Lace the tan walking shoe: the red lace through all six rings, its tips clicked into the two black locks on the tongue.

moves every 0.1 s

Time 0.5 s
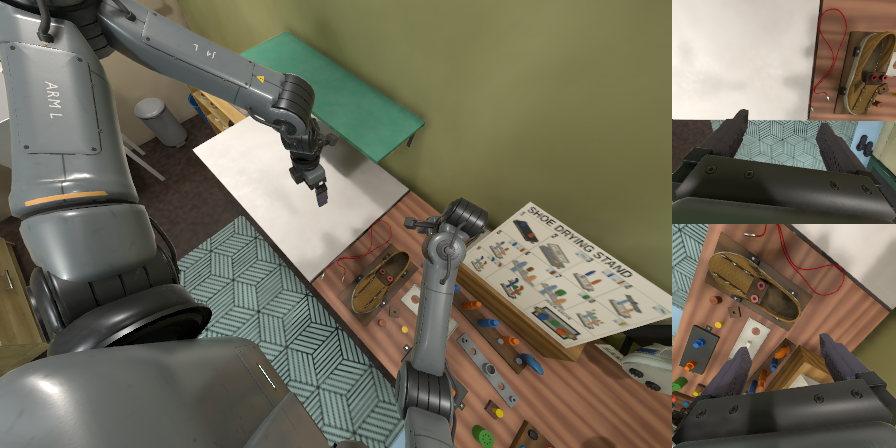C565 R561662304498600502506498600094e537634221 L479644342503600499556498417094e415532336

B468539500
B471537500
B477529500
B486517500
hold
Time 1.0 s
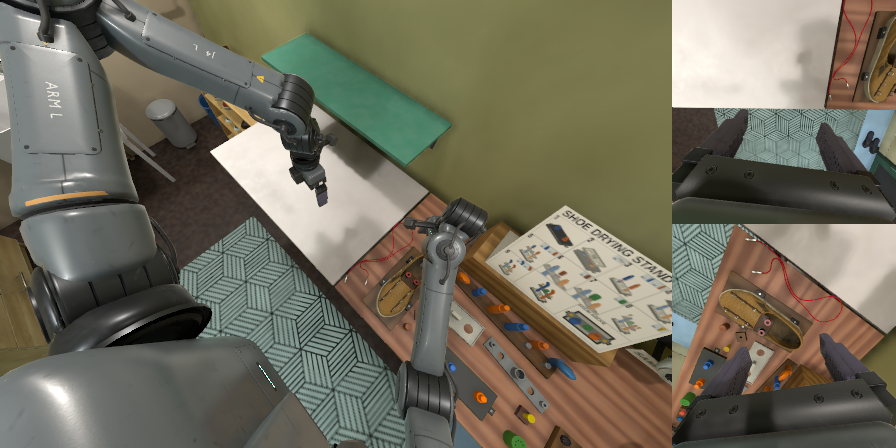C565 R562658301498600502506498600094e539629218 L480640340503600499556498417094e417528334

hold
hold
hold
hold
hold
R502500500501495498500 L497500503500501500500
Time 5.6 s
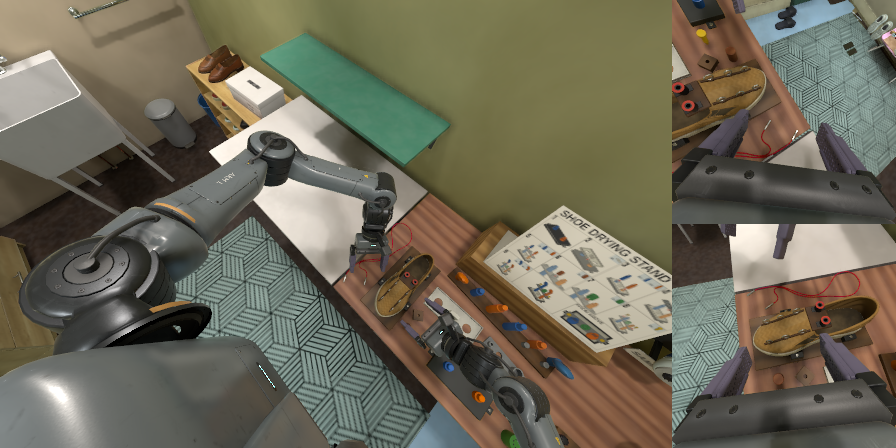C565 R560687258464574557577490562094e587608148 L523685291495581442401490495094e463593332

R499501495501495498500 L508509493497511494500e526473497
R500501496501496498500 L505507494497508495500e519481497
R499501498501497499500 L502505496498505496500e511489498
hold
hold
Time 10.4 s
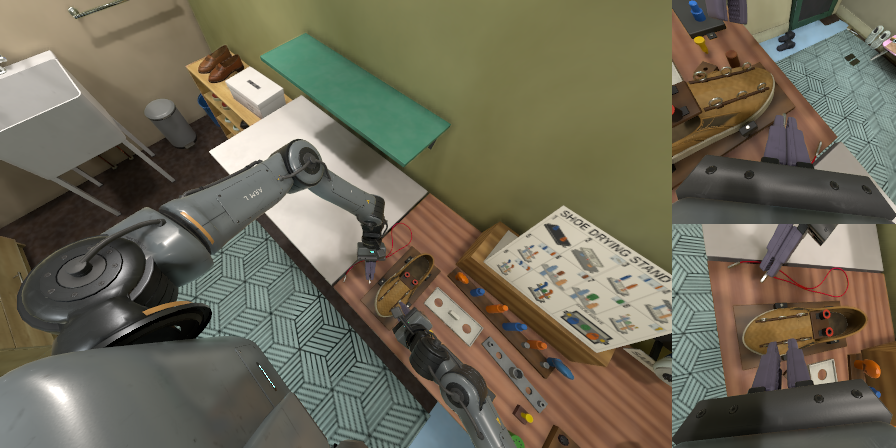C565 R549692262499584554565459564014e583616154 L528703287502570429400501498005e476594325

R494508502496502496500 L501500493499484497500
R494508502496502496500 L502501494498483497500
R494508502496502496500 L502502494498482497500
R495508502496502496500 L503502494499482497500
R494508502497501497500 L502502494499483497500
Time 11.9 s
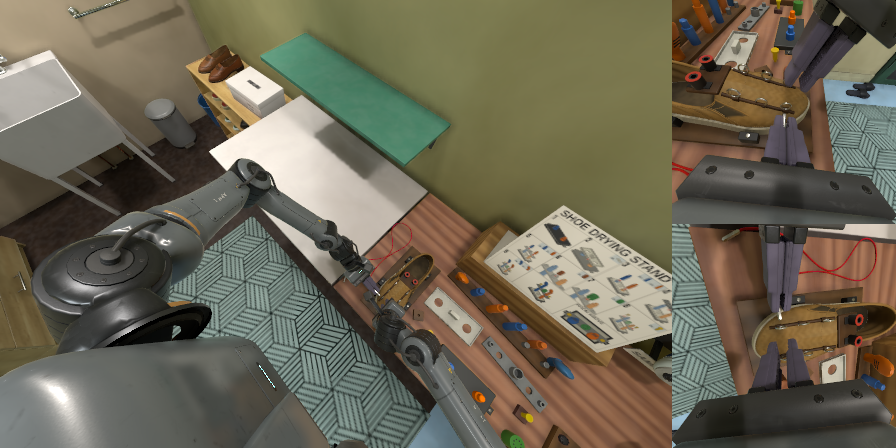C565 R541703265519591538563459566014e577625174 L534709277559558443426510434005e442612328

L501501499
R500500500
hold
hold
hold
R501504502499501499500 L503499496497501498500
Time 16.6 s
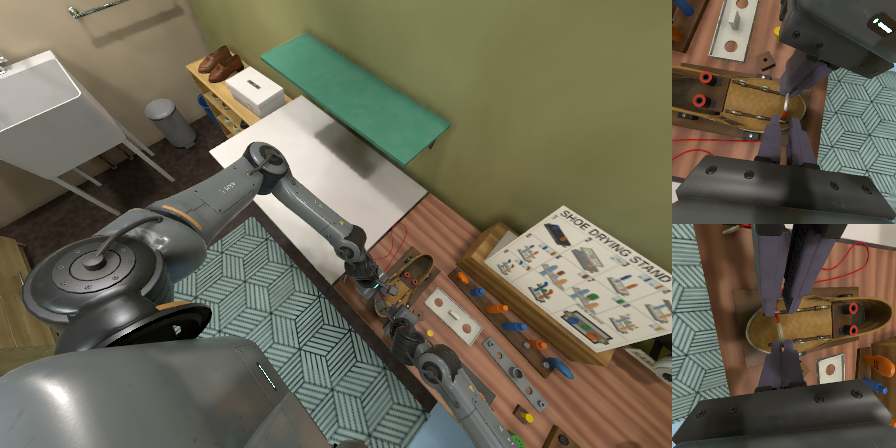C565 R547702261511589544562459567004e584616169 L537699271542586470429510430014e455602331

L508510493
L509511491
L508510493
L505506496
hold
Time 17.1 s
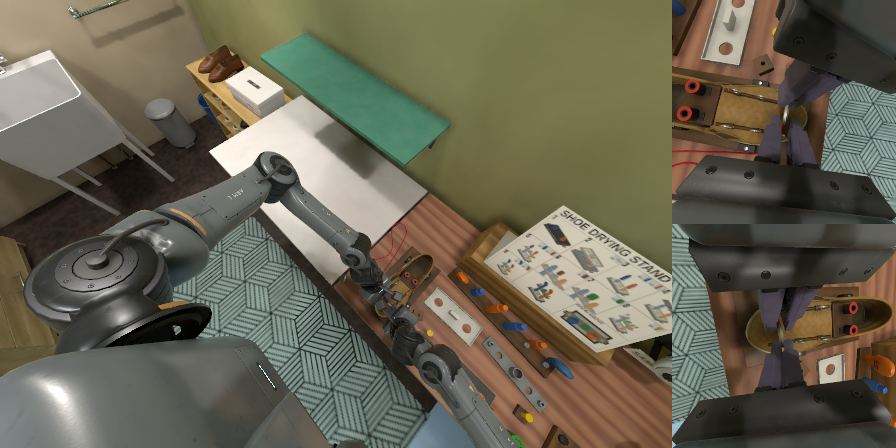C565 R547702261511589544562459567004e584616169 L541704267542586470429510430014e459606328

hold
L500500500500500500486
L500500500
hold
hold
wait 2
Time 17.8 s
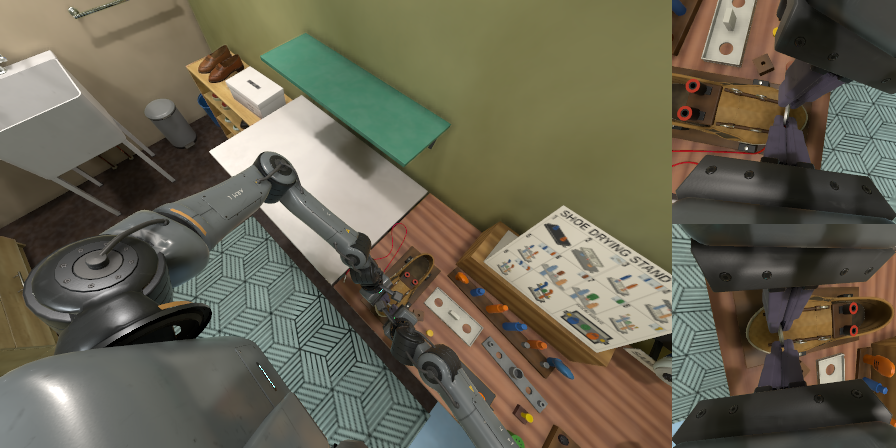C565 R547702261511589544562459567004e584616169 L541704267542586470429510430005e459606327

R500500500500500500510
hold
hold
hold
hold
hold
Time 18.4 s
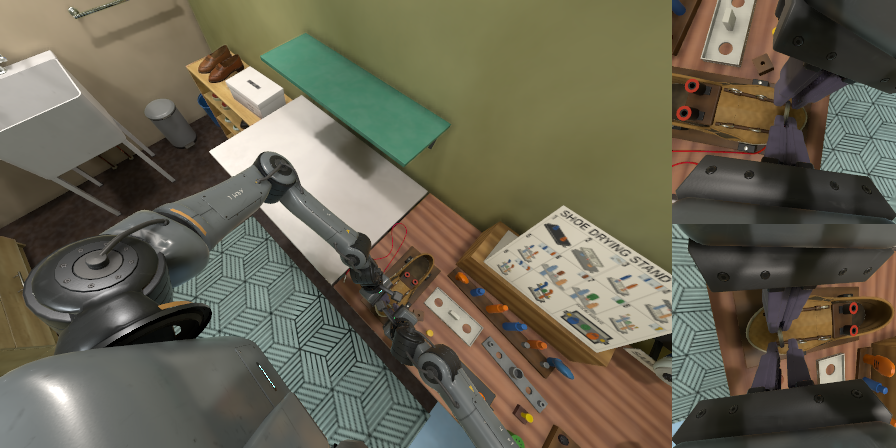C565 R547702261511589544562459567014e584616169 L541704267542586470429510430004e459606327

R501499499501500500500
R504498495502500502500 L500500500502500502500
R506497490503499504500 L500501500504499504500
R509498488506498506500 L500501500507497508500
R509500489508497508500 L499502501510496511500
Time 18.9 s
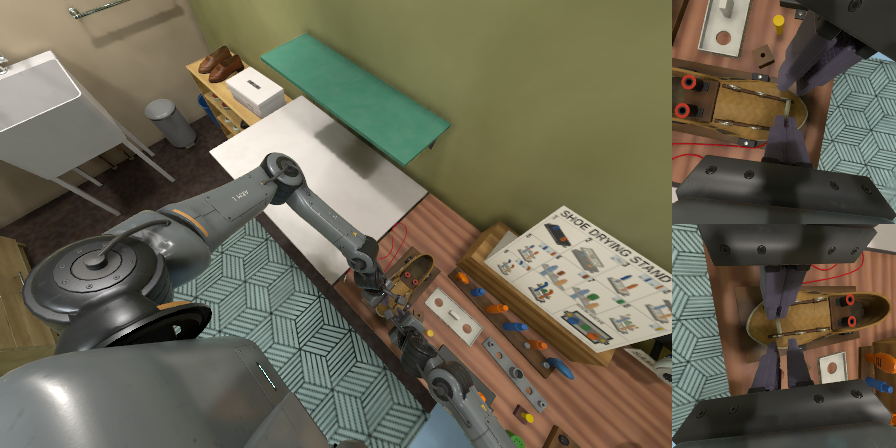C565 R550701258505587549563459566014e587613162 L540704267537590476430510429004e464605326

R507503493510496509500 L500501501512496513500
R504506497511496510500 L500501501512496514500
R503508499510496510500 L499502501513496514500
R502508500510496510500 L499502500513496513500
R502508500511496510500 L500502500513496513500
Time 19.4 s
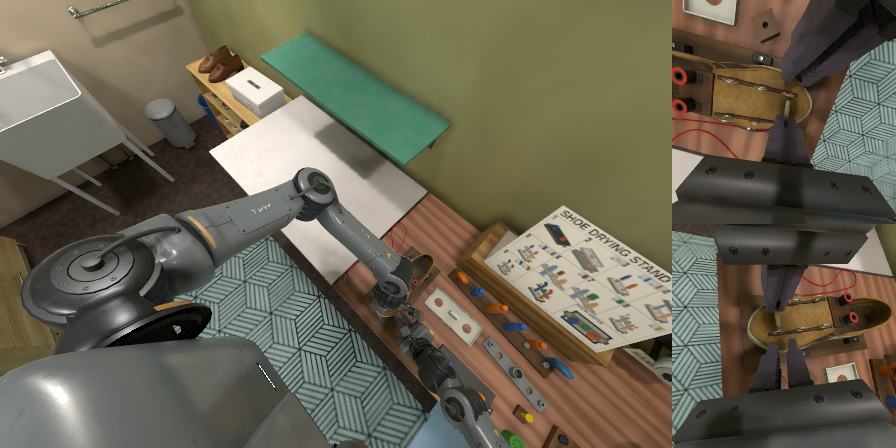C565 R552705256486575564566459563014e586611152 L540705268514599500433510426004e482604315

R503508499511496510500 L500502500512496513500
R503507499510496509500 L500501500510496511500
R502506501509497509500 L500502499507498507500
R499506502 L504505497501500501500
R498506503500501500500 L508507495496502495500
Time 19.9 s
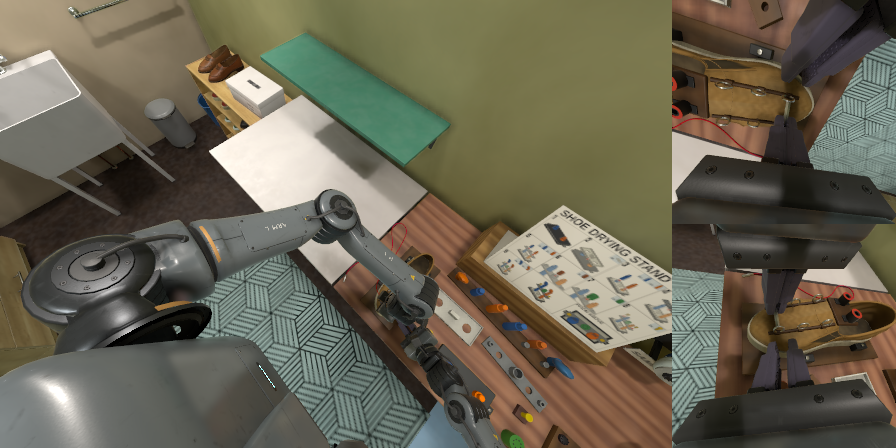C565 R553709256472561574569459560014e584613151 L541707267500599513435510425004e494605301

R496507507495504496500 L509507495492504491500
R494508508491505493500 L507506495490505490500
R494505507492505493500 L504504498493504492500
R497504505494504495500 L503502499496502495500
R499502502497502497500 L502501498497501497500
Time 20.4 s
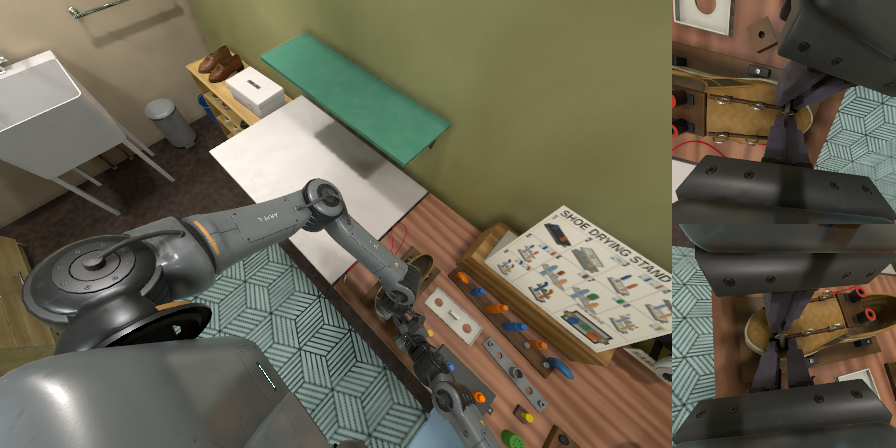C565 R551712260484572568570460559014e583616155 L544710265514599501431510428004e487606309

L500500500499500499500
hold
hold
R500500500500500500486
hold
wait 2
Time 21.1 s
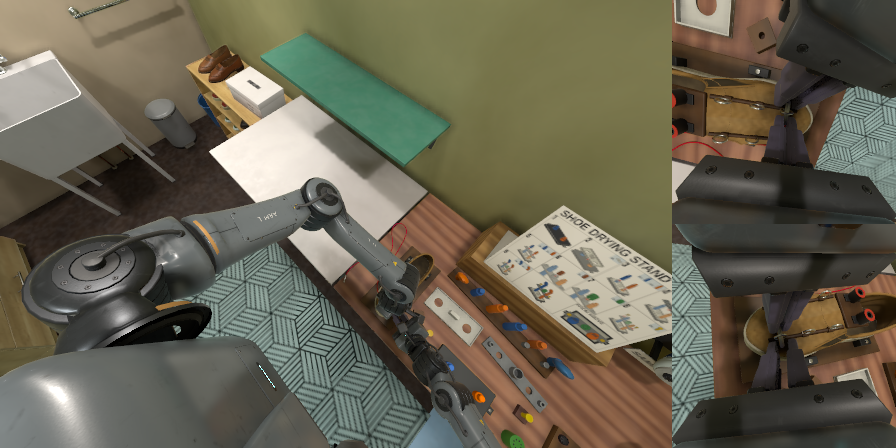C565 R551712260484572568569459559014e583616155 L544710265514599501432510428004e486606310

hold
R500500500
L500500499500500500510
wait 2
L500500500
hold
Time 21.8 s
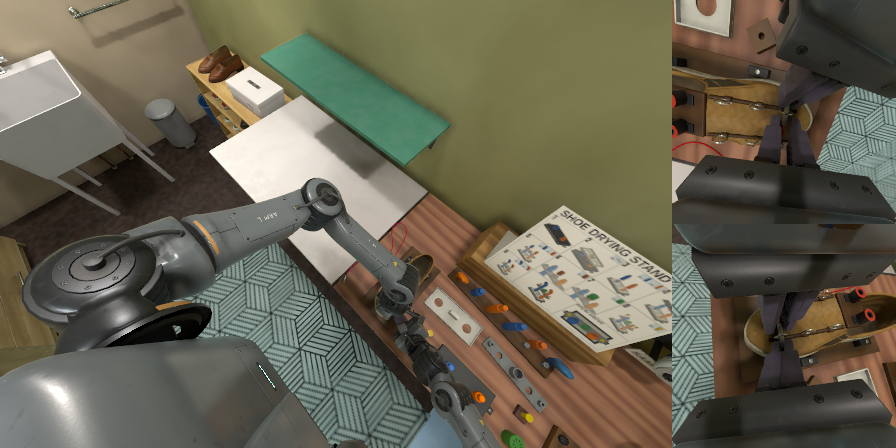C565 R551712260484572568569459559005e583616155 L544710265514599501432510428014e486606309

hold
R501500499499500500500 L500499500
R504501496497501498500 L499497500
R508501492494502495500 L498493501
R511500488491503492500 L496486501
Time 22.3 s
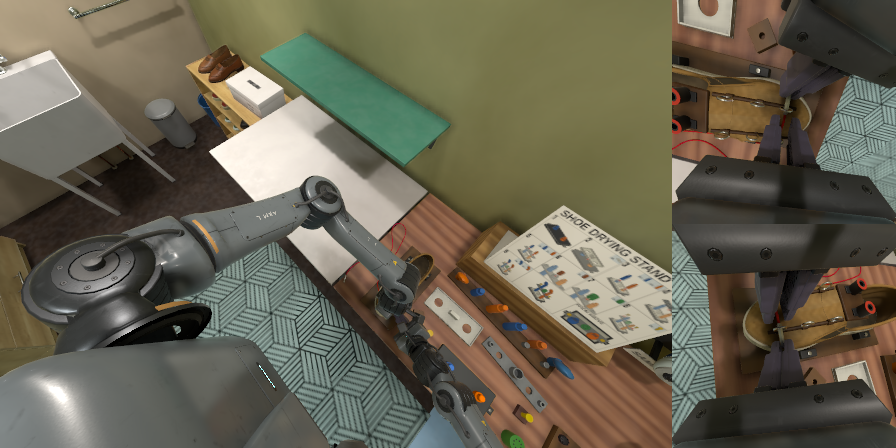C565 R553712258488576564569459560005e584615155 L544708265514599501432510428014e486605310

R513497486489504489500 L496478501499500499500
R513492484488504489500 L497469501497501497500
R513487484488504489500 L500463501495502495500
R515477485490503490500 L504465501493502494500
R514468487492501492500 L506471499492502493500
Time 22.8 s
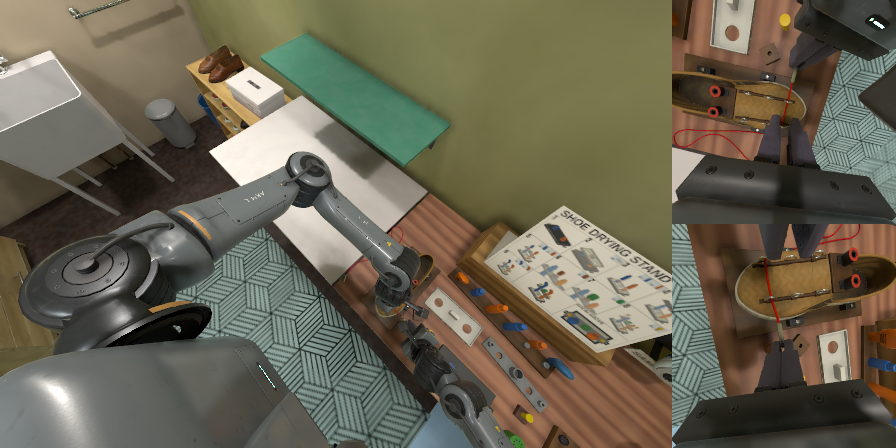C565 R561704248510588546564459565005e587610154 L543690265522597492431510429014e480598320

R508462495494500494500 L508475497492502492500
R500460505496499497500 L508477498493503492500
R493460514 L507478499493503493500
R490463518499500500500 L507480498493502493500
R490472516 L505485499494501494500
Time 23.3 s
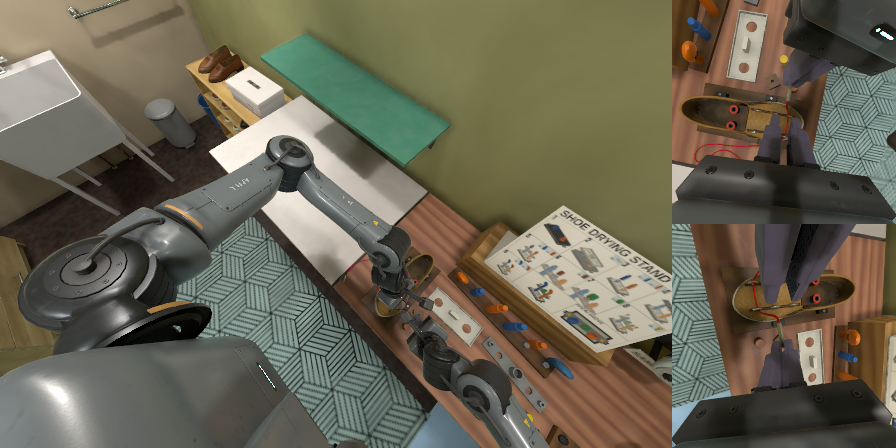C565 R560684252514590542562459567005e592604159 L547678264534592479429510430014e471594328

R493483510 L503491499496501497500
R497492504 L502496499
L501499499
hold
hold
hold
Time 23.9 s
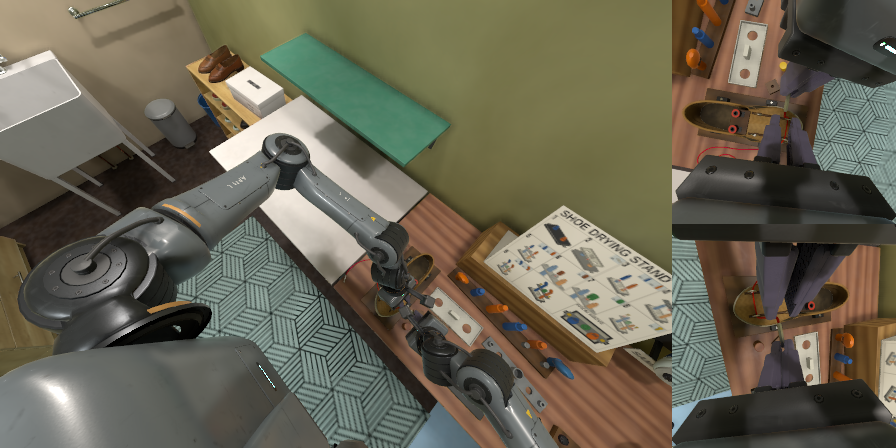C565 R558680255514590542562459567005e592604163 L548676264536590476429510431014e469594329

R500500500 L503505497
L506510495
L508512494
L508511495
L505506496500500499500
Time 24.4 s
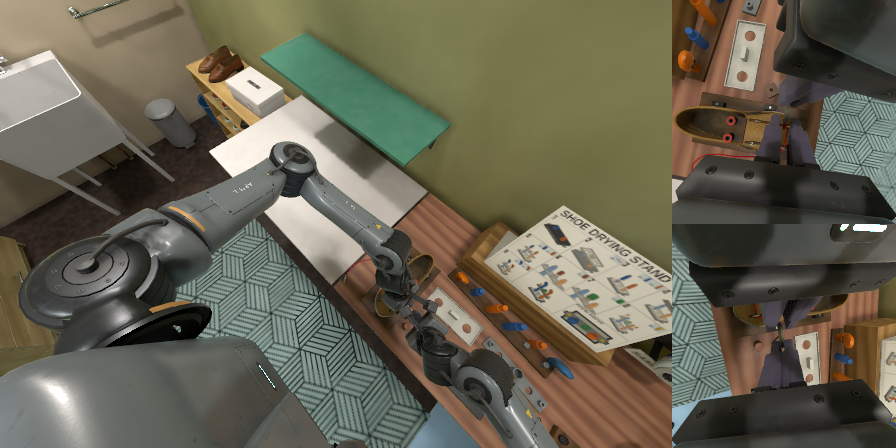C565 R558680255514590542562459567005e592604163 L551681262536590475429510431014e472597326

hold
hold
L500500500500500500486
L500500500
hold
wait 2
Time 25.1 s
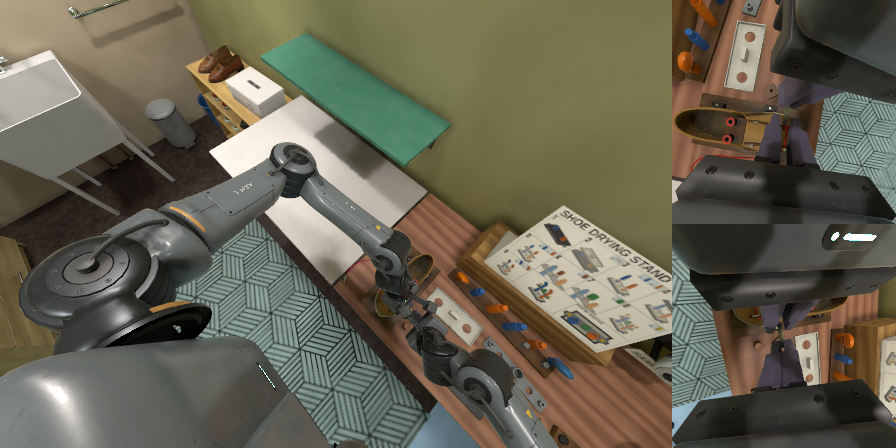C565 R558680255514590542562459567005e592604163 L551681261537590475429510431007e472597326

hold
R500500500500500500510
hold
hold
hold
R501500500 L499500501
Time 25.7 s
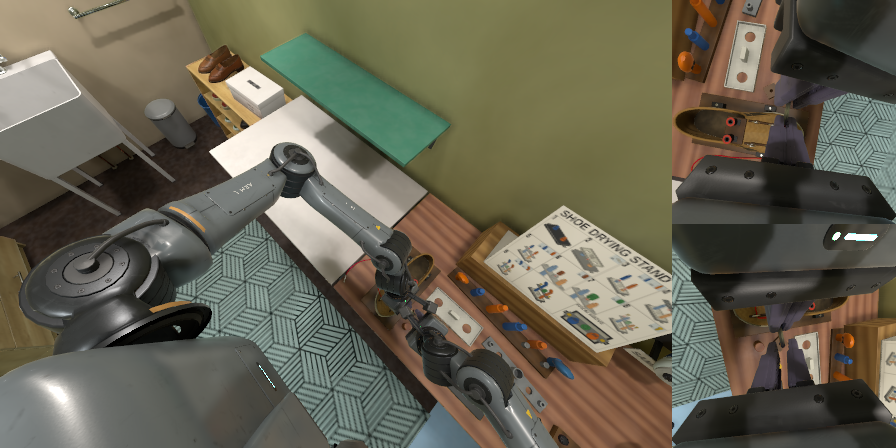C565 R558680255513590542562459567015e592604163 L551681261537590475429510431004e472597326

R502500498 L496503505501500501500
R502500497 L491506511
R499505499500501499500 L484511521502500502500
R496511504499501499500 L476517529504500504500
R493516511 L472519533505500505500
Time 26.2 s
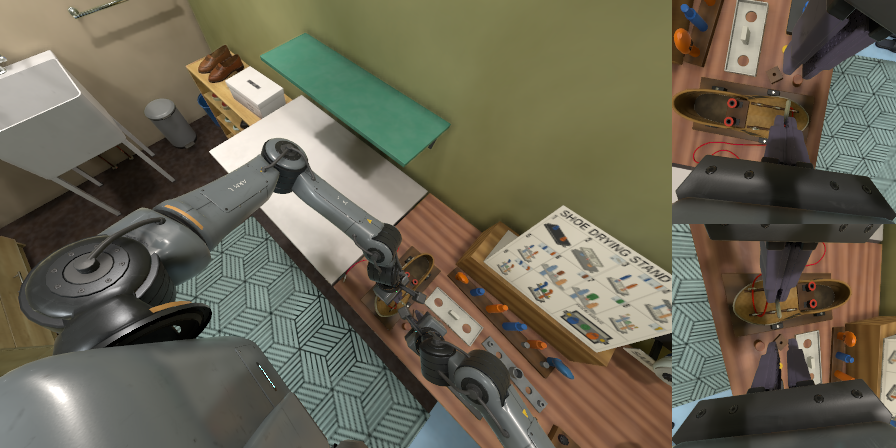C565 R558682255515590541562459567015e592605164 L544686270533592479428510431004e466597329

R491519516500501499500 L473520534504500504500
R489522517499501499500 L475524531503500503500
R488522517 L479528524
R489521517500501499500 L488533515498500498500
R489521516500501499500 L497535508495500495500
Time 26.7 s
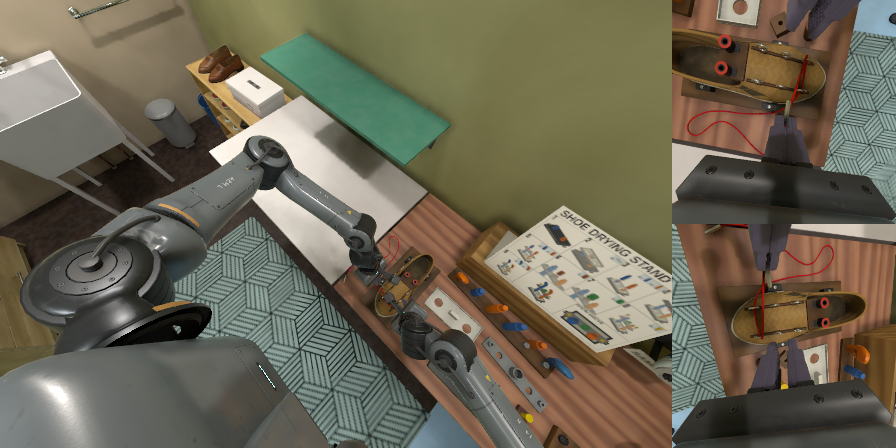C565 R552694264517590540563459566015e587613174 L533701284530593482428510431004e455599332

R490520516499501499500 L508531503494502494500
R492518515 L517523500495504494500
R495516512499501499500 L518513498496503495500
R498515509498502498500 L513505495495502496500
R499515508498502497500 L512499491494502495500
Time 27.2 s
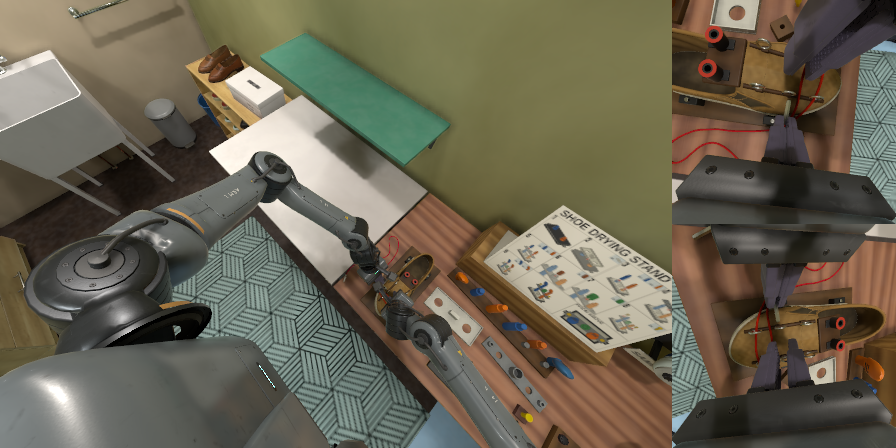C565 R549703271519591538563459566015e581618184 L539712285537588472426510434004e456606328

R501513507498502497500 L512497488494503494500
R502509504498501498500 L509497490495502496500
R501504502 L505498495497501498500
R500501501
hold
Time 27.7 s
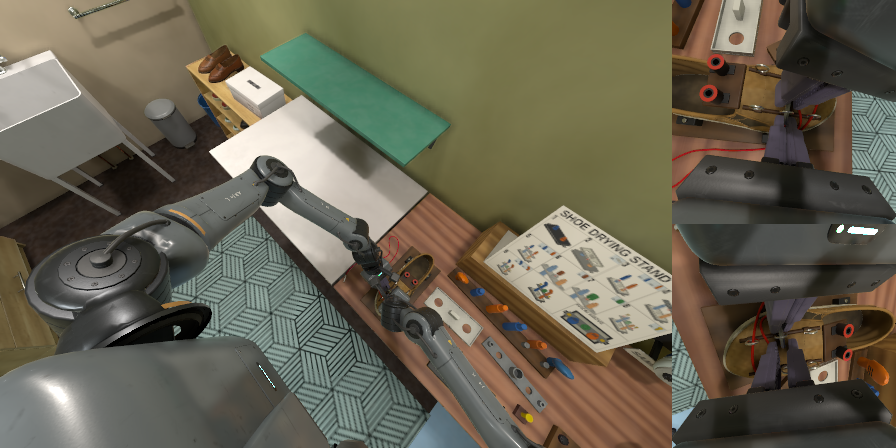C565 R549708274523591534563459566015e578620188 L543710280542583463424510436004e457608327

R500500500500500500485
hold
hold
hold
hold
hold
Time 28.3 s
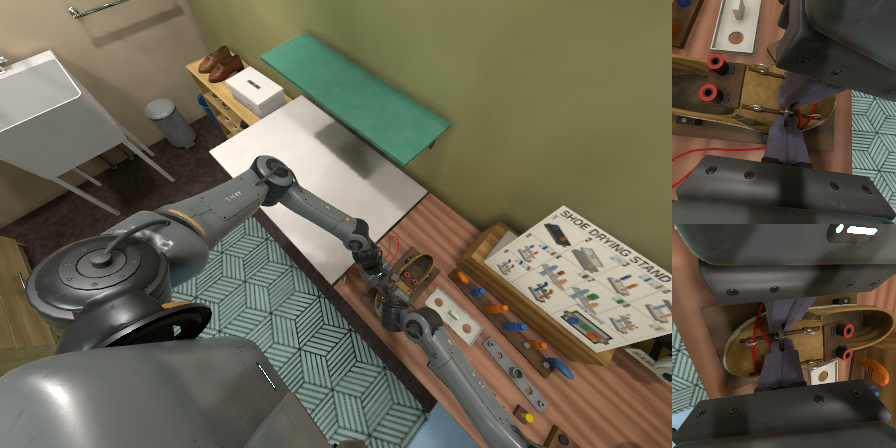C565 R549708274523591534563459566005e578620188 L543710280542583463424510436004e457608327

L500500500500500500510
hold
hold
hold
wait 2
L500500500
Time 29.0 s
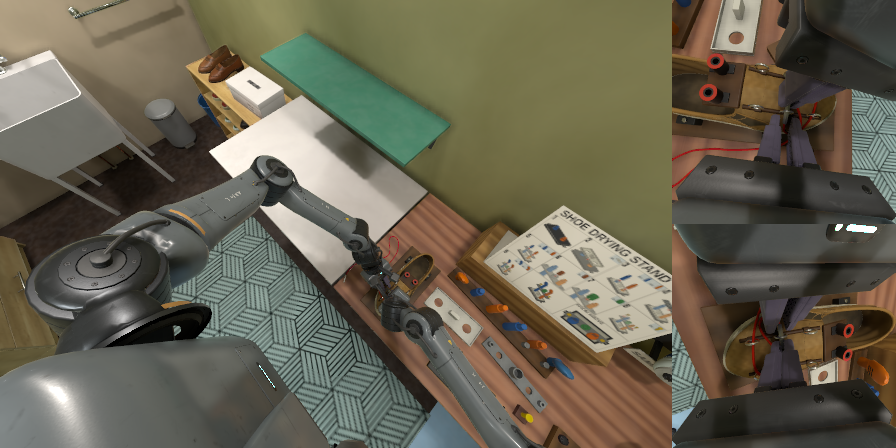C565 R549708274523591534563459566005e578620188 L543711280542583463424510436014e457608327

R500500500499501499500 L498498501497500498500
R501499499497501496500 L495495503495501495500
R501497497493503493500 L493491505493501493500
R502495494490504490500 L494488505491500493500
R505491491490504489500 L497488504
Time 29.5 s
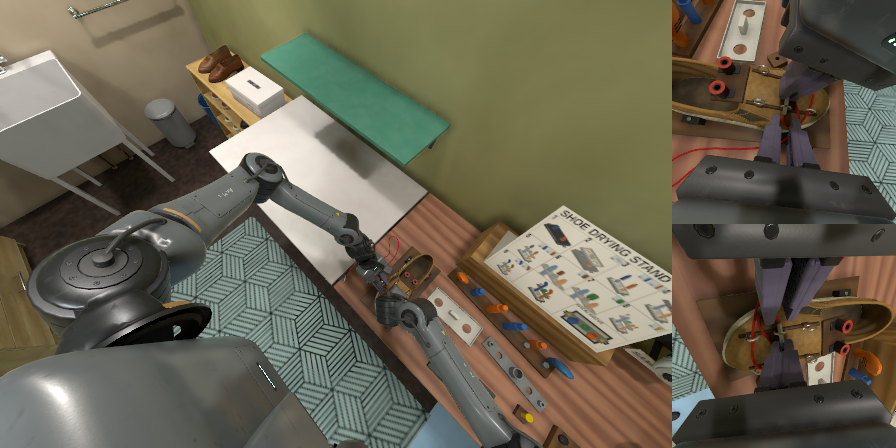C565 R550707273531591527562459567005e573624193 L541708282548576456424510435014e449608329

R508488487491503490500 L503488501499499499500
R509490489 L507489498502498502500
R507493494500500500500 L507491497504498504500
R508494499505498505500 L508490497505498504500
R509495502508495509500 L509490498505497504500
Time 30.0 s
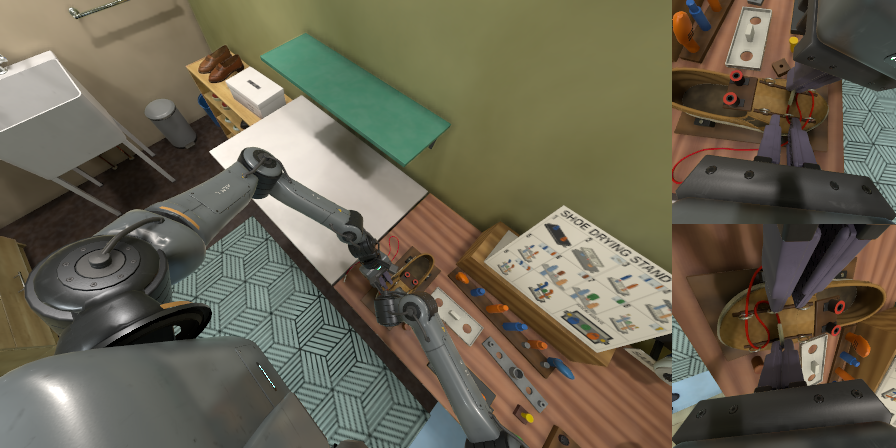C565 R554702268538590520560459568004e571626190 L543701282547578459426510433014e451605331

R508495504510494512500 L508491498505498504500
R507495504511494513500 L507491497505498504500
R507495504511494512500 L507491497504498504500
R506495504510494511500 L506492498504498504500
R504495504507496508500 L505494499
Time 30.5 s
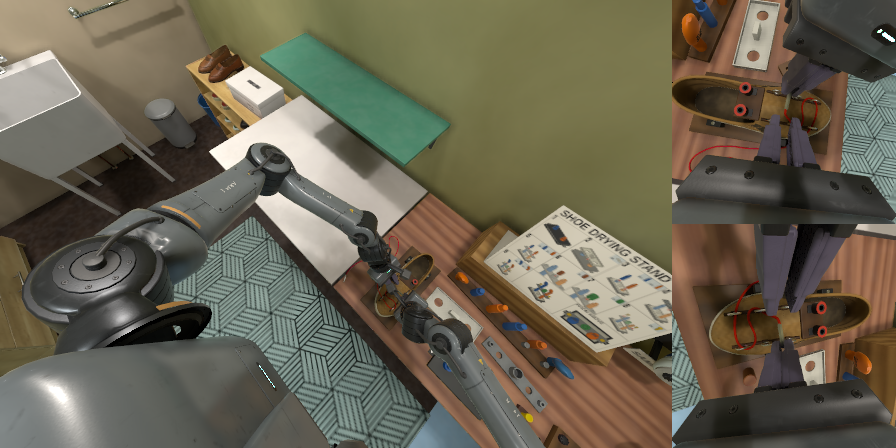C565 R558699270516590540562459567004e585614177 L547696280543585468429510431014e457601330

R502497502504498504500 L502497499501499502500
R500499501502499502500
L501500500
hold
L500500500
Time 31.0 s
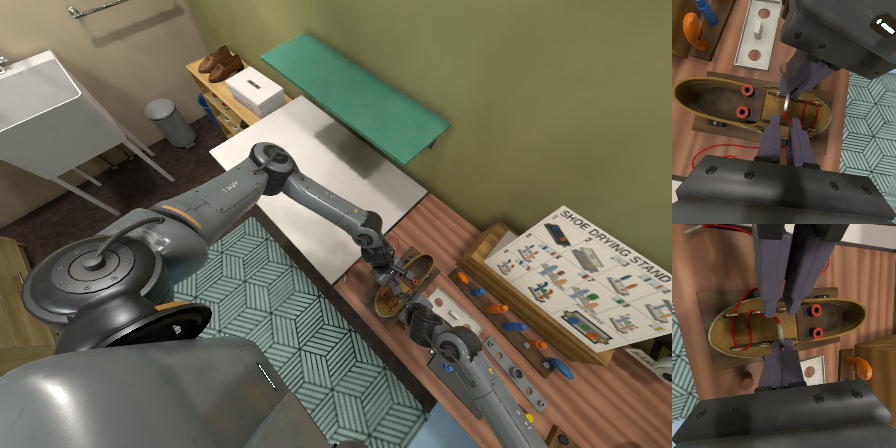C565 R558698271511589544562460567004e587613175 L548695280542586470429510430014e459601330

L500501500
L504505497
L507509494
L509510492
L508510493
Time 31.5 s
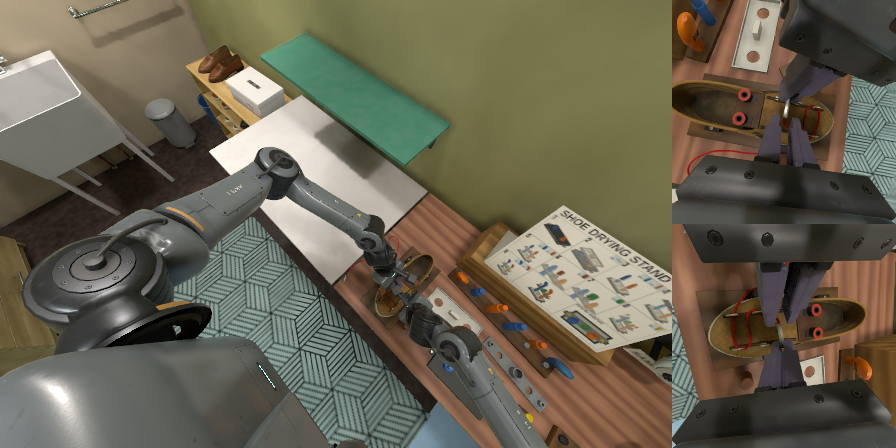C565 R558698271511589544562460567004e587613175 L551698278542586469429510430014e462603328

L505506496
L501502499
hold
L500500500500500500486
hold
hold
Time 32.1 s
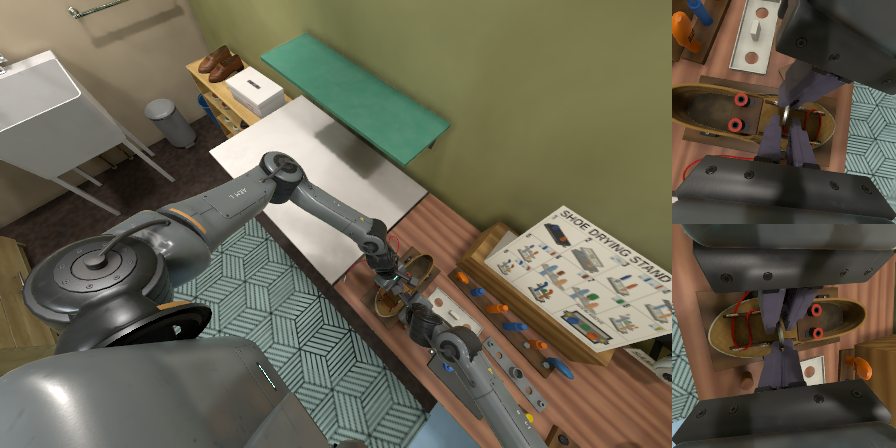C565 R558698271511589544562460567004e587613175 L552700277542586469429510430014e463604327

hold
hold
hold
R501500500501500500510
hold
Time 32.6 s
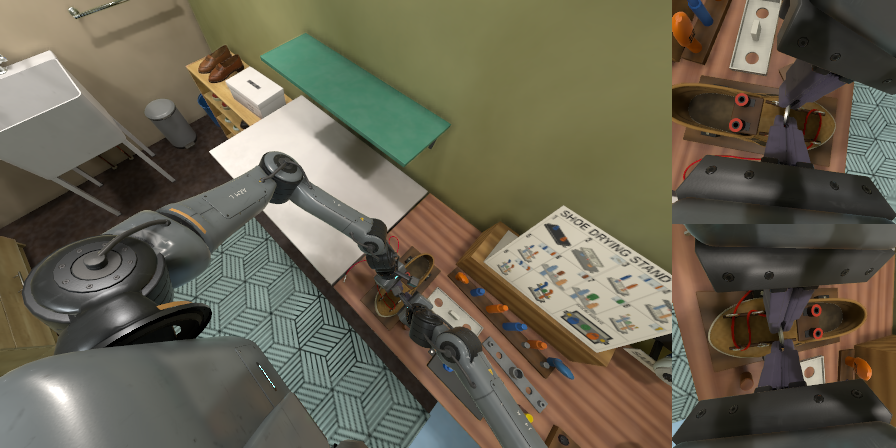C565 R558698271511589544562459567004e587613174 L552700277542586470429510430005e463604326

R500500500
hold
hold
hold
R501500499 L500500500501500500500
R504498496501500501500 L500500501502500501500
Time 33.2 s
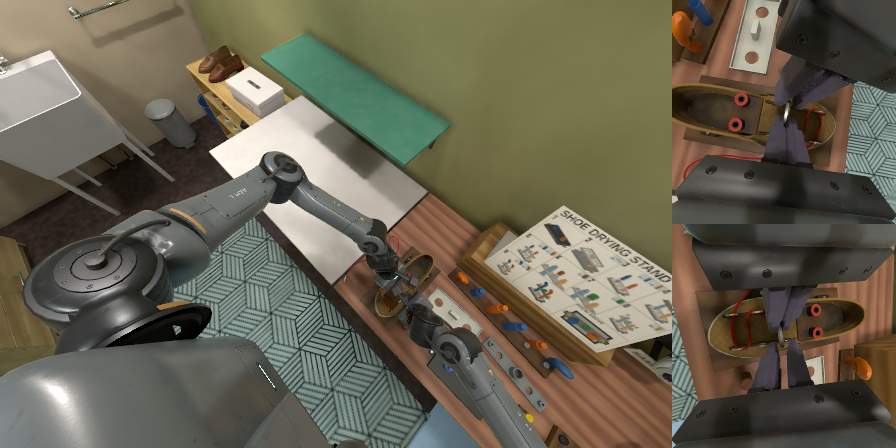C565 R559698271511589544562459567014e587613174 L552700277542586470429510430005e464604326

R507496492503499503500 L500500501504499504500
R510497489505498505500 L501501502507497508500
R510499490507497507500 L501501502510496511500
R508502495509496509500 L501501503512496513500
R505505500510496509500 L501501504513496513500
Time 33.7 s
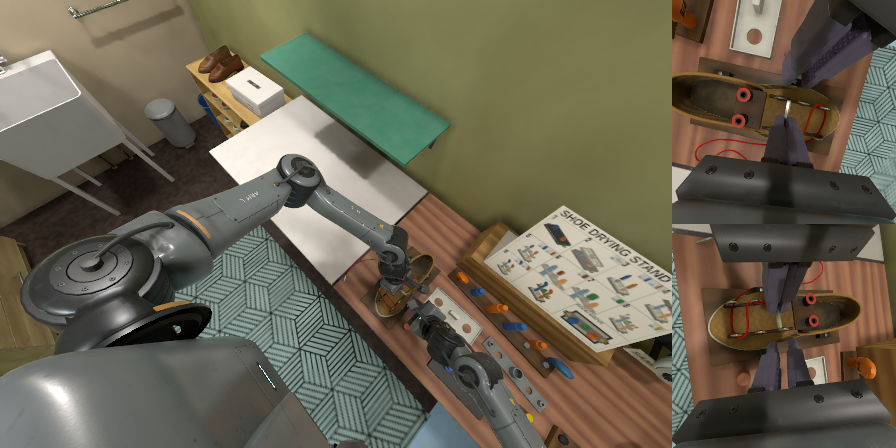C565 R563698267497583556564459565014e589609163 L552701278526596488431510428005e474602322

R504507501509497509500 L500501503513496514500
R504507501509497509500 L500501503512496514500
R505506502510497509500 L502501503512496513500
R504506502510496509500 L501501503512496513500
R503506502509496509500 L501501502510497511500
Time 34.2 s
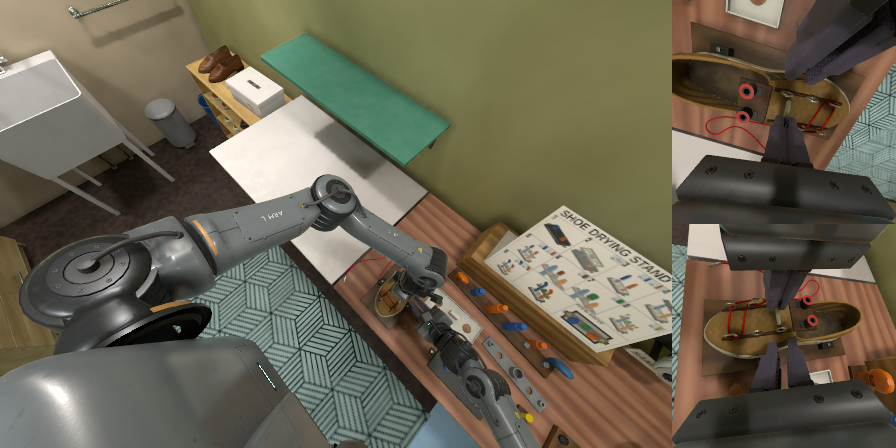C565 R566702267480570569567459562014e588611157 L553701280502599511434509425005e493599307

R503506502509497509500 L502501501507498507500
R502506502506498506500 L505503498502500501500
R500506503 L508507495496502495500
R498505507497503498500 L508508495492504491500
R495507508493505494500 L506507496490505489500
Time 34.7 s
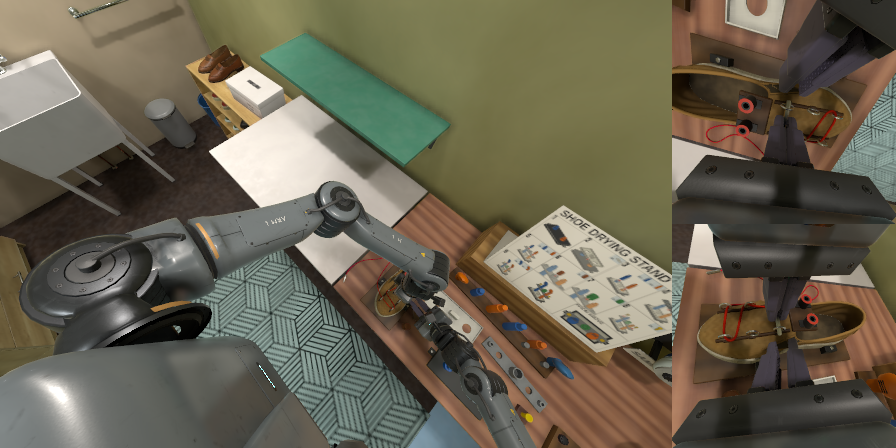C565 R566705269475565572569460560014e586613159 L556704278505599509433510426005e495600303

R494506508492505492500 L504504497491504490500
R496505506493504493500 L503502498493503493500
R499503503495503496500 L503501498496502496500
hold
L500500500
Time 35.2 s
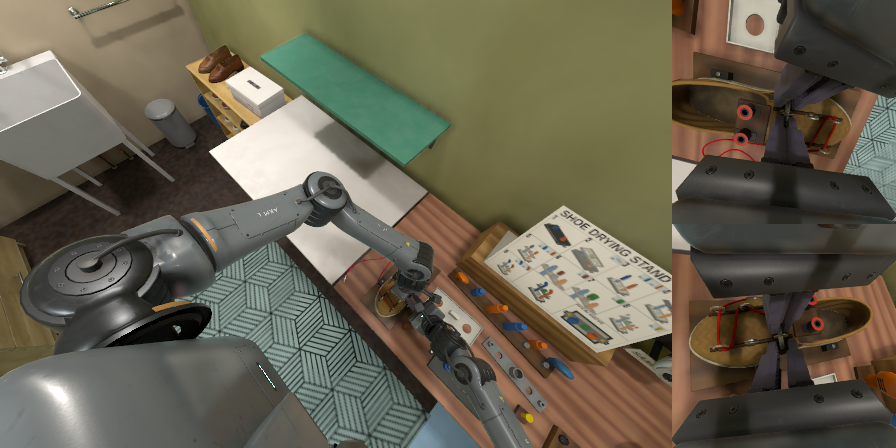C565 R564707272486574566569459560014e585615163 L557705277516599498431510429005e489602310

hold
R500500500500500500486
hold
hold
hold
hold
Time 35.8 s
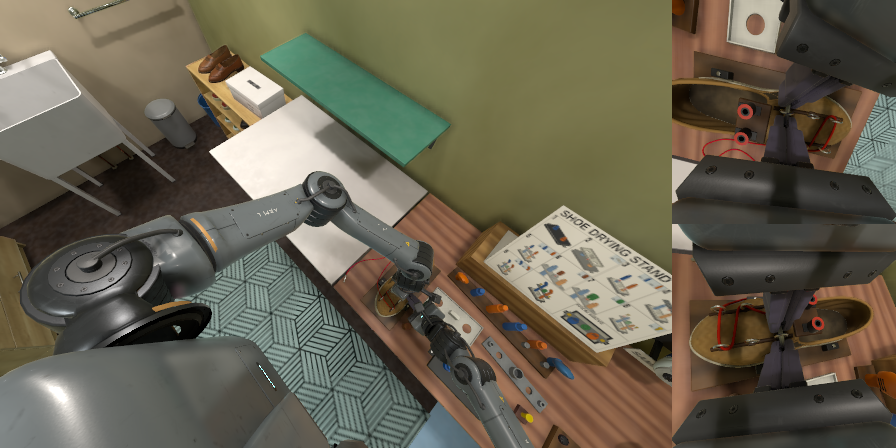C565 R564707272486574566569459560005e585615163 L557705277516599498431510428005e488602311

hold
hold
hold
hold
hold
L500500500500500500510
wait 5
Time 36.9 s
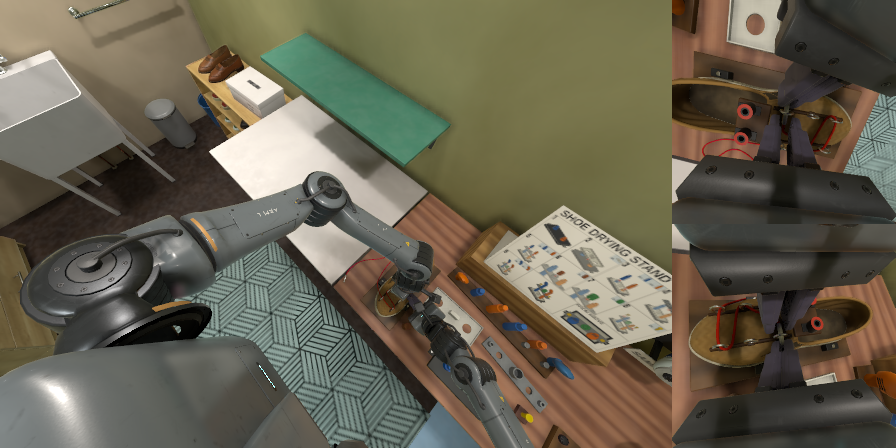C565 R564707272487574566569459560004e585615163 L557705277516599498431510428015e488602311

R501501498498501499500 L499499500
R505501494496502496500 L498496500
R510500489493502493500 L497490501
R513498485490504491500 L495483501
R517494483488504490500 L494474503
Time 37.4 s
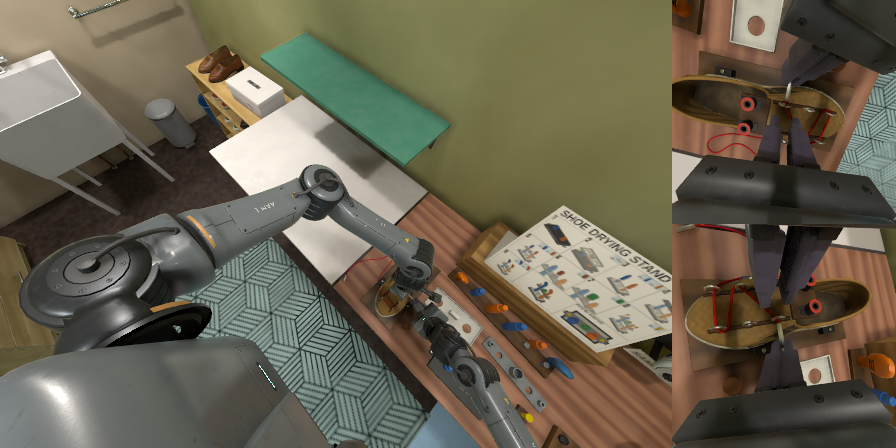C565 R569706266498583556567459562004e587612162 L555699278517599498431510428015e487599313

R520489480489503489500 L494465505499500499500
R525482477491503491500 L497464505496499498500
R529477473493501493500 L500470504494499497500
R534473471494500494500 L504480501493499496500
R535471470494499495500 L507490499491499495500
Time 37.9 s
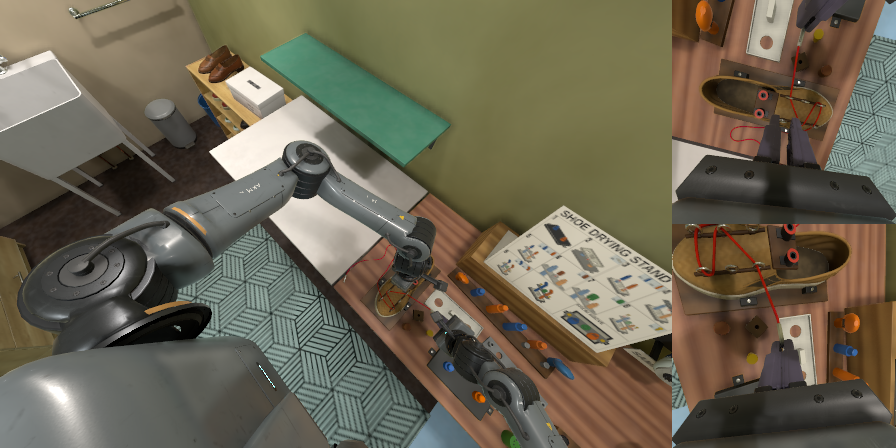C565 R582696254512589544563459566004e592602155 L555684280522597491432508427015e480592323

R535471471495499495500 L508496498491499495500
R535471471495499495500 L508497498491499495500
R533472472495500495500 L508497497491499495500
R529474476497500496500 L508497499491499494500
R519482486500500500500 L508497498491499494500
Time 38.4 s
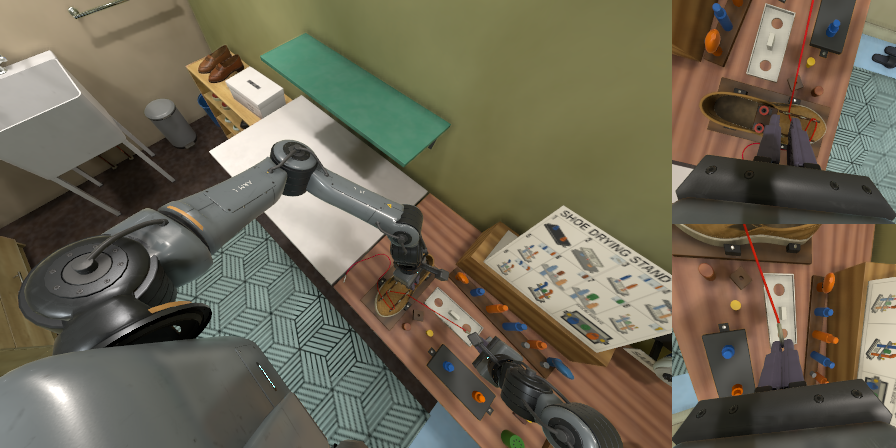C565 R601680238520591537558459570004e595589142 L559682279531592475434502425015e473595326

R506491500505500504500 L508497498491499495500
R495498512510500507500 L508497498491498495500
R486503518512500510500 L507497498491498495500
R483505521514500511500 L508497498491499494500
R484505523514500511500 L509497498491499494500
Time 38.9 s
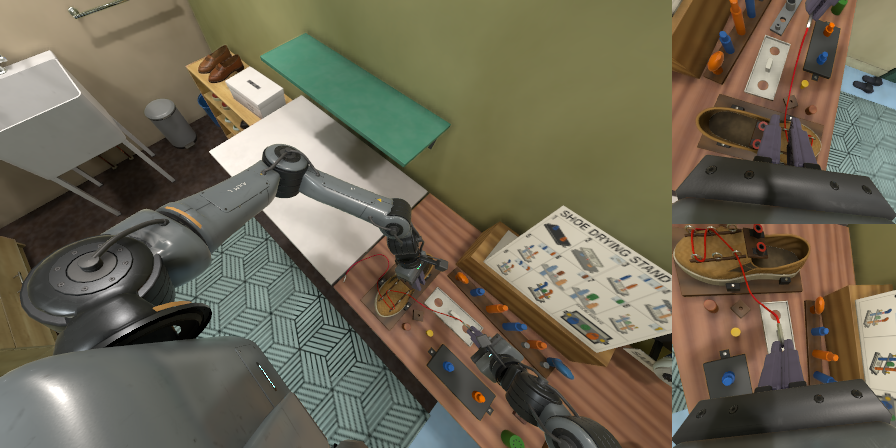C565 R598679244507585553565456562004e593589139 L564680277541582461436495423015e468599327

R484505523514501512500 L508496498491499495500
R483504523514501512500 L508496498491499495500
R483504522514500511500 L508497498491499495500
R483505522514500511500 L508497497491499494500
R483505523514501511500 L508496498491498494500
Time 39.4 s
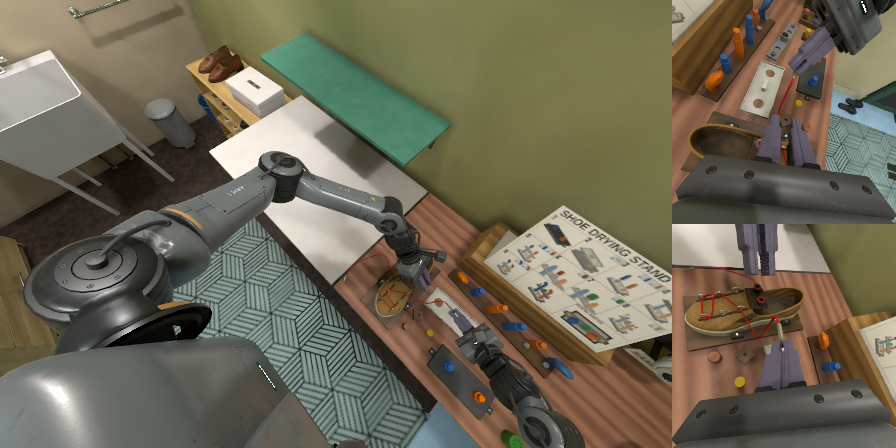C565 R588682258489565575576457549004e591597141 L569678276551568447437488423015e465603326

R483505522513501511500 L508496498491498495500
R485504520512500510500 L508497498492499495500
R488502516510500508500 L506497498493499496500
R491501511507501505500 L503498498495499497500
R496501505 L502499500
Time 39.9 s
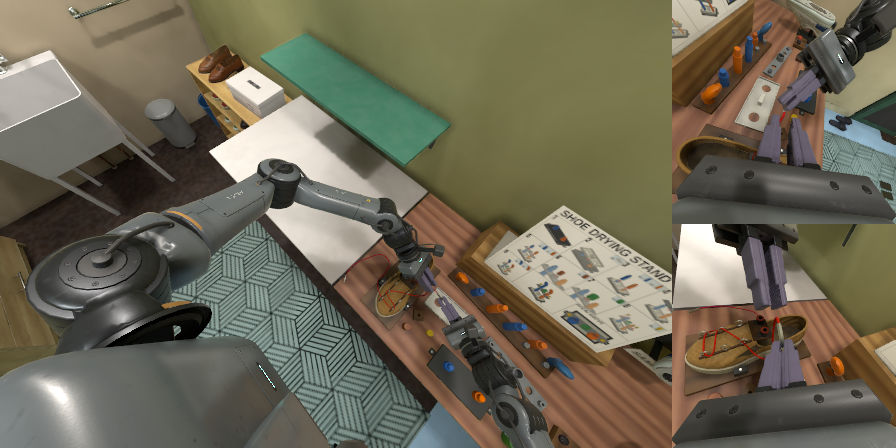C565 R581684267481549585583461540004e588606145 L572677275556557440437483424015e463607325

R499501502501500501500
hold
L500500499
hold
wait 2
L504504496500501500500
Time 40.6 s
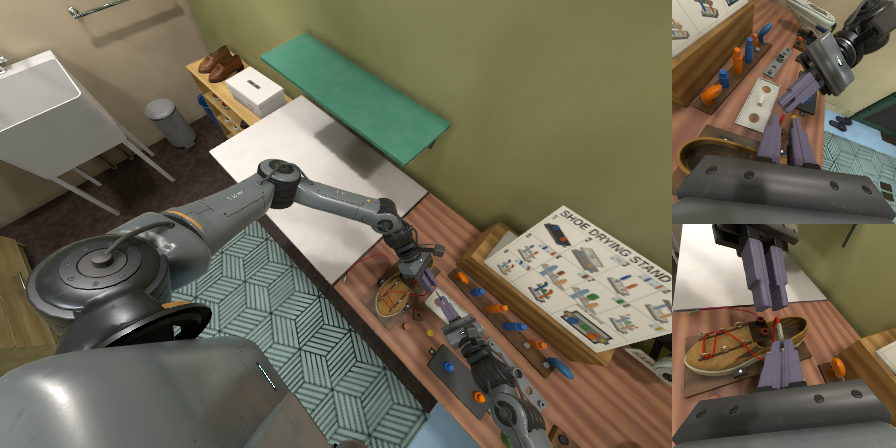C565 R581684267481548586583461540004e587606146 L572676275556557441437483424015e463608325

L508509492
L511510489499501499500
L509510490
L505506494
L502502498
